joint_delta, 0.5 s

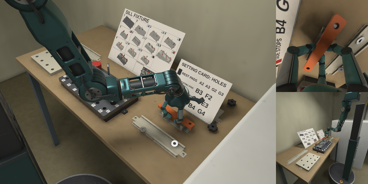R joints 23 14 80 23 -61 141, 494 -138 34, -1 0 -100, -99 -17 1, 29, tips 0 -29 152, 17 10 150, -17 10 150. Torso joints 824. Base. Camera -32 -618 776, 43 62 -66, 83 -56 1

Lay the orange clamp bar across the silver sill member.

R500498567488441527485t500518493i494491496m506492496 B500500500
